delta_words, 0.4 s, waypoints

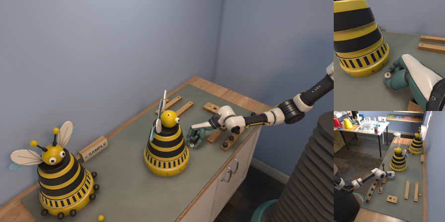R 118 903 841, -34 74 -58, -86 0 51, 8, tips 16 31 125, 15 64 126, 6 44 74, -10 40 66, -21 39 59. Base. Camera 928, -1 63 77, 100 1 0

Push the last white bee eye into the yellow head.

R right 1 down 2 tipaway 0 close 8t500510497i502489497m500500497r500500498l500500497 B500500500
